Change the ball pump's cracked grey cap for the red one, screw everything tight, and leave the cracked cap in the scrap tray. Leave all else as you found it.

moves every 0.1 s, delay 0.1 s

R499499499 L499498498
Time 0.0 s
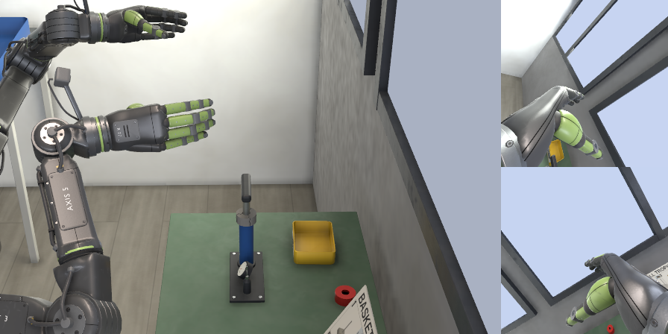C531 R468643532558518579580472447096t515488623i521606624m504606625r487607622l472604602e435691452 L456636617596512475475495403096t515512623i521394624m504394625r487393622l472396602e366672654

B500502498
B501508494
L498499500 B503517487
B505525480
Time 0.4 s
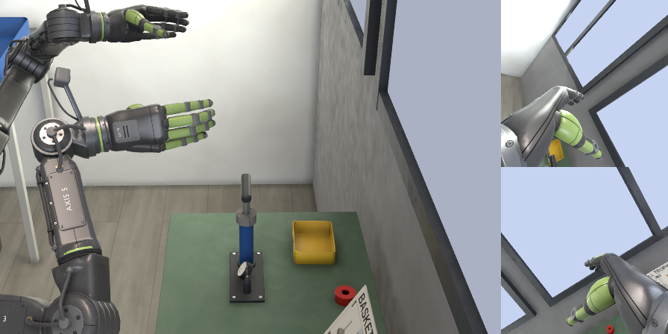C531 R468643532559518578579472446096t515488623i521606624m504606625r487607622l472604602e434691452 L457636617596512474474495404096t515512623i521394624m504394625r487393622l472396602e367672655

B506533474
B507539470
R499499501 B509546465
L499499500 B510551460
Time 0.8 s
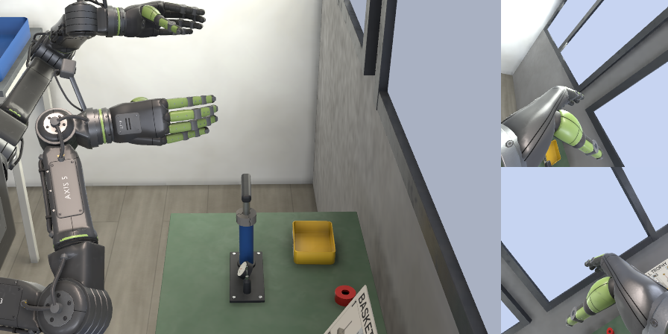C531 R469643538566518573575472440096t515488623i521606624m504606625r487607622l472604602e430691460 L466636623593512466466495406096t515512623i521394624m504394625r487393622l472396602e378672666

B511554457
B512557455
B512559454
B512561452
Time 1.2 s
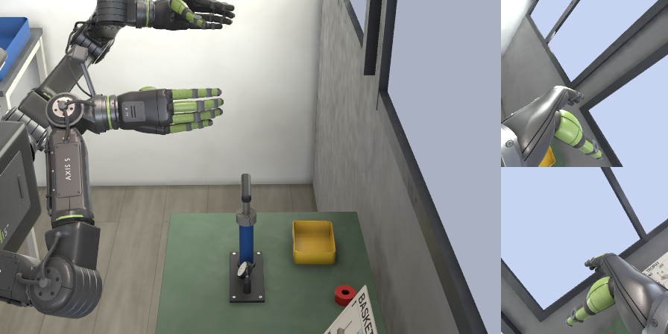C531 R473643545575518564566472431096t515488623i521606624m504606625r487607622l472604602e424691473 L481636631588512454454495411096t515512623i521394624m504394625r487393622l472396602e399672684

B512560452
B512558454
B511556456
B510553459
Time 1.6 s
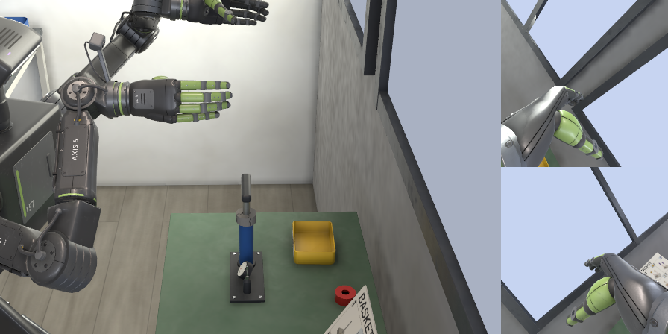C531 R478643553583518553556472422096t515488623i521606624m504606625r487607622l472604602e419691488 L498636637580512442442495419096t515512623i521394624m504394625r487393622l472396602e424672701

B509548463
B508542467
B507535472
B506528477
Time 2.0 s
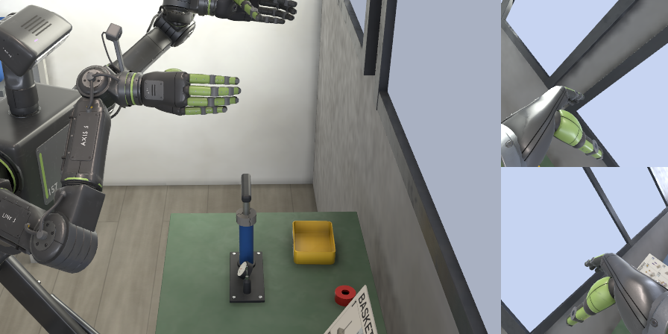C531 R483643559588518543547472416096t515488623i521606624m504606625r487607622l472604602e417691501 L512636640573512433433495426096t515512623i521394624m504394625r487393622l472396602e447672712

B504520484
B502513490
hold
hold
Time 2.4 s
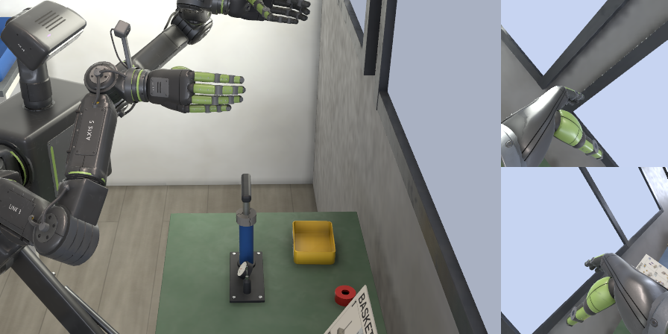C531 R485643560590518539543472414096t515488623i521606624m504606625r487607622l472604602e416691506 L518636640570512430430495429096t515512623i521394624m504394625r487393622l472396602e458671716

hold
hold
hold
hold
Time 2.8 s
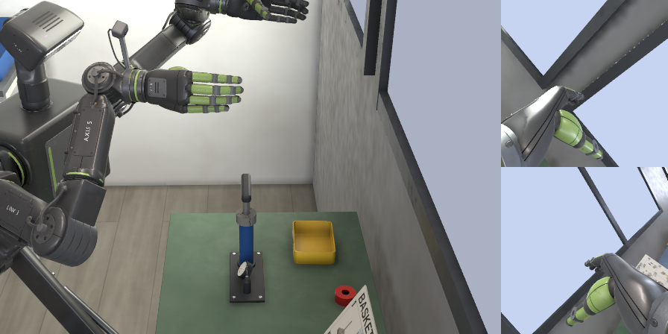C531 R485643560590518539543472414096t515488623i521606624m504606625r487607622l472604602e416691507 L517636639571512430430495429096t515512623i521394624m504394625r487393622l472396602e457672716

hold
hold
hold
hold
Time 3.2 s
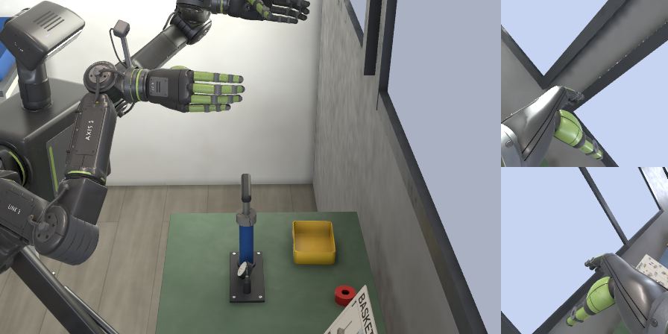C531 R485643560590518539543472414096t515488623i521606624m504606625r487607622l472604602e416691507 L518636640571512430430495429096t515512623i521394624m504394625r487393622l472396602e457672716

L499500500
R499505500e500506500 L499505500e500506500
R499513500e500514500 L498513500e500514500
R498520499e500521500 L498519499e500520500
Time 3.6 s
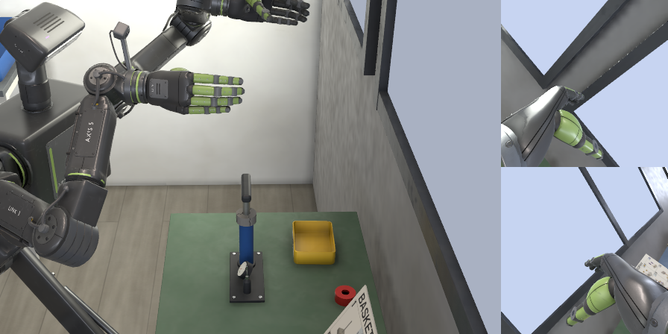C531 R485645560590518539543472414096t515488623i521606624m504606625r487607622l472604602e416692507 L518638640571512430430495429096t515512623i521394624m504394625r487393622l472396602e457673717

R498522499e500523500 L498521499e500522500
R498521499e500522500 L498520499e500522500
R498515499e501517501 L499515499e500518499
R498506499 Le500509500
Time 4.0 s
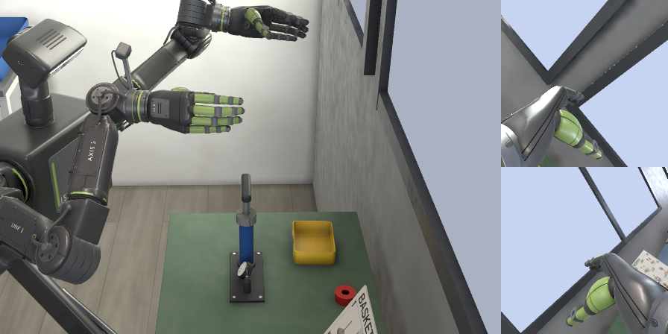C531 R485654560590518539543472414096t515488623i521606624m504606625r487607622l472604602e416701507 L518648640571512430430495429096t515512623i521394624m504394625r487393622l472396602e457682717

R498500500 L498500499
L497498499
hold
hold
hold
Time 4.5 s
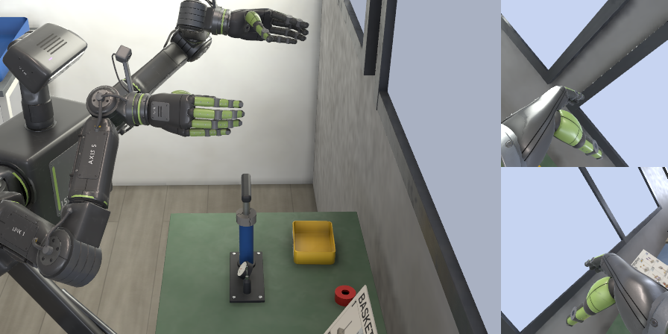C531 R485655560590518539543472414096t515488623i521606624m504606625r487607622l472604602e417703507 L518649640571512430430495429096t515512623i521394624m504394625r487393622l472396602e457684716

Lr500501500
Li501500500m501500500r500518501l500505503
Li502500500r500547490l503533506
Li502500500m502500500r502561461l507560489
Lr503542450l507555459
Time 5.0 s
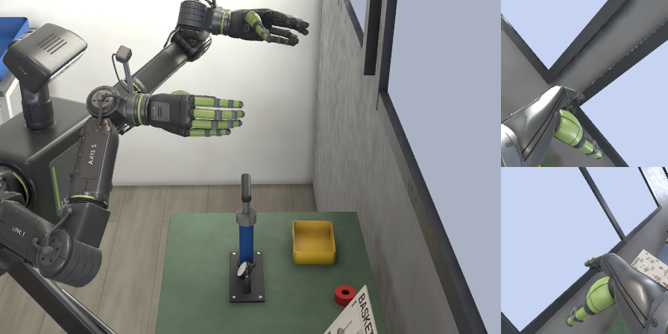C531 R485655560590518539543472414096t515488623i521606624m504606625r487607622l472604602e417703507 L518649640571512430430495429096t515512623i523395624m505394625r487431617l474420609e457684716

Lr502516460l502527455
Ll501504474
Ll500499490
Lr500500498
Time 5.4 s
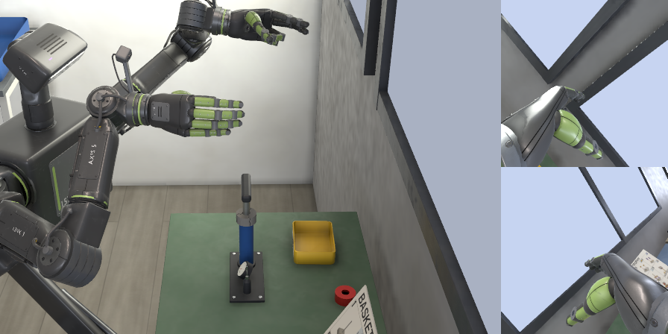C531 R485655560590518539543472414096t515488623i521606624m504606625r487607622l472604602e417703507 L518649640571512430430495429096t515512623i523394624m506394625r490460568l478461563e457684716

Rr500499500 Lr500500498l501500498
Ri501500500m501500500r500482501l500495503 Ll501500499
Ri502500500r501452490l503467506
Ri502500500m502500500r502439461l507440489
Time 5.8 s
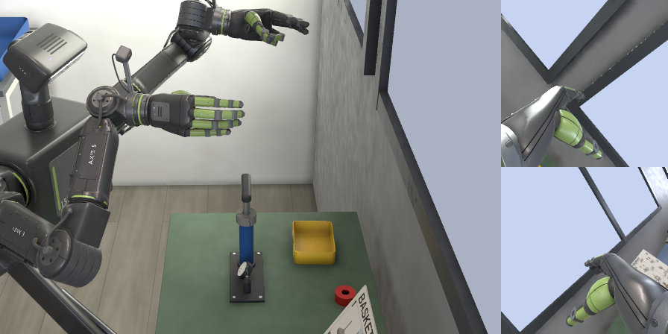C531 R485655560590518539543472414096t515488623i522605624m504606625r488593623l472600605e416703507 L518649640571512430430495429096t515512623i523394624m506394625r490460566l479461560e457684716

Rr502459450l507445459
Rr501485463l502473455
Rr501498482l501496474
Rl500501491
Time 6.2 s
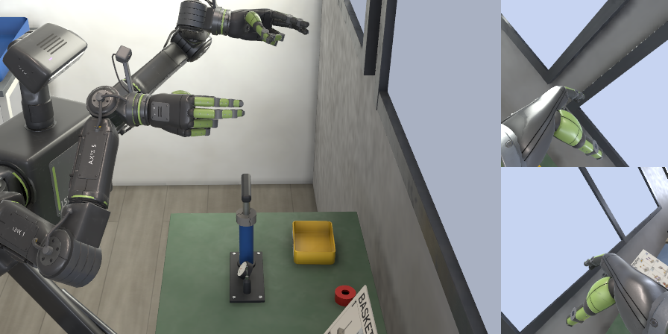C531 R485655560590518539543472414096t515488623i523606624m506606625r490540572l478538566e417703507 L518649640571512430430495429096t515512623i523394624m506394625r490460566l479461560e457684716

R499500500r500500496l500500496 L498500500t500496501i500506501m500505500
R503503504497498501500r500500498l500501497 L497507500500503500500t500488501i500515501m500512500
R508508510493496504500 L496516499499507499500t500488501i501514501m500512500
R516516519486494507500 L494531500498512499500t500488500i501509500m500512500
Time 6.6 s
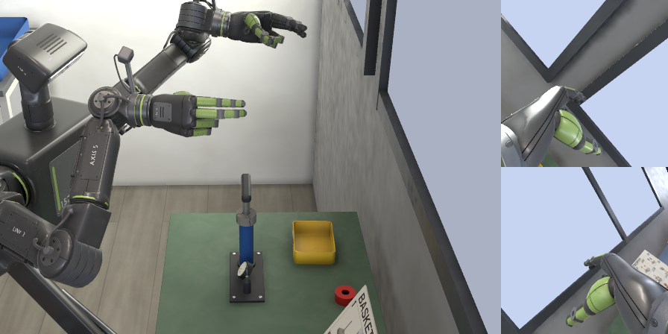C531 R486656562589521541545470416096t515488623i523606624m506606625r490540566l478539560e417704507 L517651640568512428428495431084t515504624i523406626m506403625r490460566l479461560e457686717

R523523528480492509500l501500500 L492545500498518498500t500491501i500503500m500504500l500499499
R526528534477489510500e509495511 L491554501498521498500t500497500m500503500l500499500
R526530535477488510500e509493512 L490557500498522498500t500488500i499505500m500506500r500499499l500500499
R525532533476487510500e510492514 L489558498498523498500t500500499i500501500m500502500r500499500l500500501
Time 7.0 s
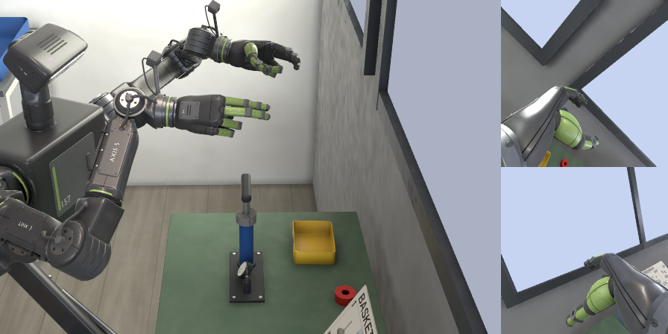C531 R497668575579545542561455435096t515488623i523606624m506606625r490540566l479539560e420702511 L514671639547508412412495452068t515494625i524411626m506410625r490460566l479461559e449702729

R523533532476487509500 L489558497498523498500
R521535532476486508500 L489556493498522498500r500500501e472535510
R521536533476485507500 L489555489498519498500e482529504
R520536532476485505500 L490552481498516498500e493515501
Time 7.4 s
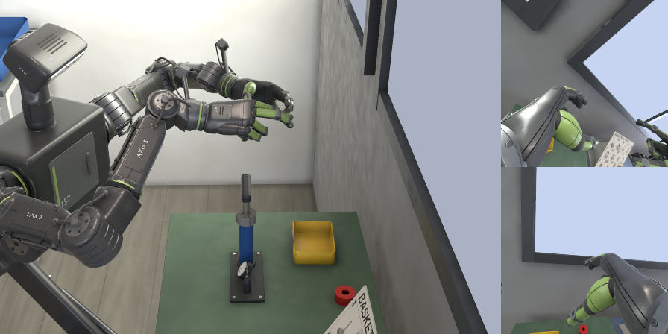C531 R506685589562570535578446468096t515488623i523606624m506606625r490540566l479539560e425700518 L508696637517504401401497483067t515494624i524412626m506412625r490460566l479461560e435720736

R517536530476485504500 L491550475499513499500
R513531524480487503500 L491542475499510499500
R510523517485489501500 L491533478499507499500
R508519515487490501500 L492530480500506500500
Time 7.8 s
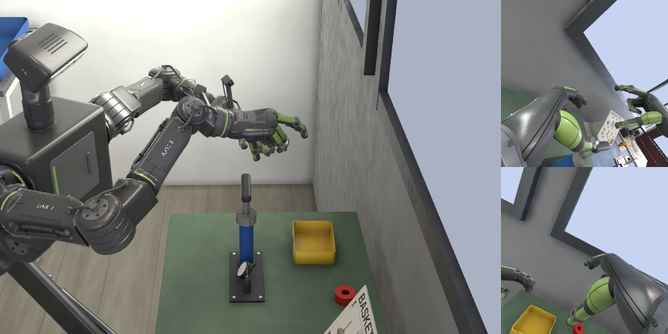C531 R514700601552583522585447503096t515488623i523606624m506606625r490540566l479539560e430699526 L504716627499501400400499501067t515494624i524412626m506412625r490460566l479461560e435724736

R506517513489492501500 L493531480500507500500
R504512511491494500500 L493533480500507500500
R503510508493495500500 L492534478500507500500
R501505504 L492528481500506500500
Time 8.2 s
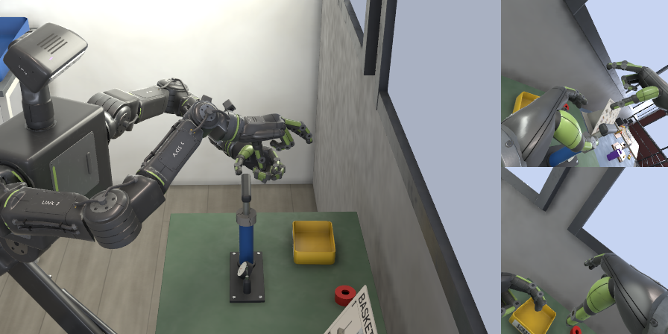C531 R517707606548586514584450521096t515488623i523606624m506606625r490540566l479539560e432699531 L501730619489500401401499511067t515494624i524412626m506412625r490460566l479461560e439733732

L494520486500505499500
L496511492
hold
hold
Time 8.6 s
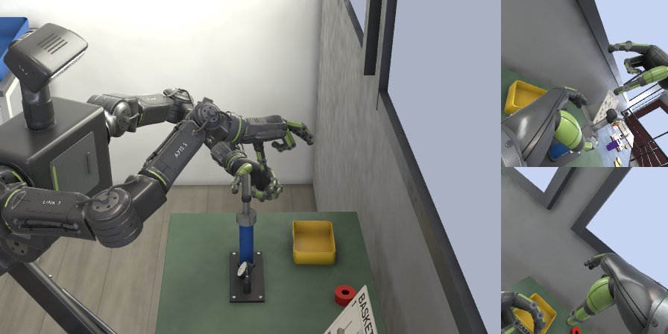C531 R517708606548587513584450523096t515488623i523606624m506606625r490540566l479539560e433699532 L499738614483500401401500517067t515494624i524412626m506412625r490460566l479461560e443739728

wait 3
L498498499
R497498499
L498498500
hold
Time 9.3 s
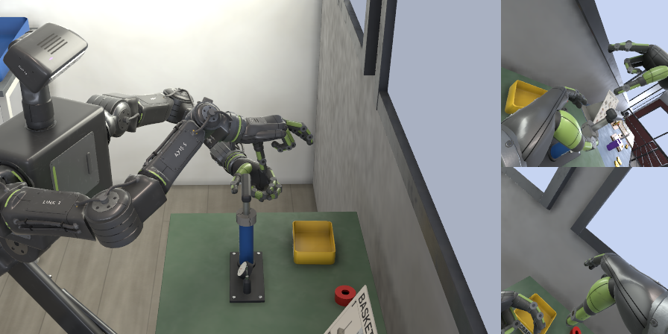C531 R517708606548587513584450523096t515488623i523606624m506606625r490540566l479539560e433699532 L499738614483500401401500517067t515494624i524412626m506412625r490460566l479461560e443739728

hold
hold
R498503498 L497498492t500487501i500510500m500511500
R497507497 L495497484t500486501i500511500m500512500
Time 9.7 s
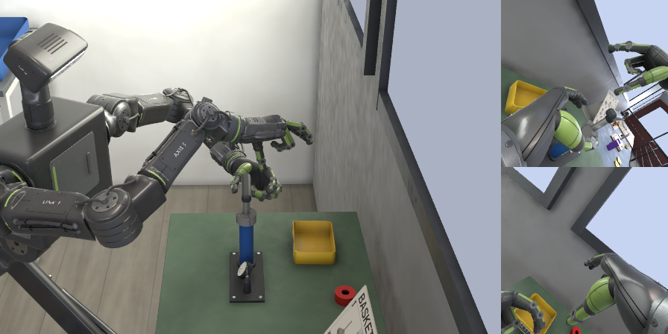C531 R517708606548587513584450523096t515488623i523606624m506606625r490540566l479539560e433699531 L499738614483500401401500517066t515494624i524413626m506412625r490460566l479461560e443738729

R497511496e499504496 L494496476500500500500t500488500i500511500m500512500
R497513497 L493497471t500491500i500512500m500512500
R498514499 L493497474t500491500i500513500m500512500
R498512499 L495498482t500490500i500513500m500512500
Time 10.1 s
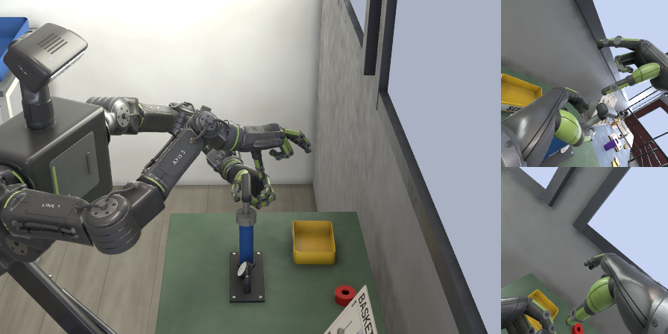C531 R516714605548587513584450523096t515488623i523606624m506606625r490540566l479539560e432702529 L497737603483500401401500517034t515478625i524429626m506429626r490460566l479461560e447747722

R498507500 L497499491t500489500i500509500m500511500
R498504500 Lt500490500i500507500m500506500
R499502500 Lt500495500m500504500
L499499500t500493497i499505498m500505498r500500499l500500499
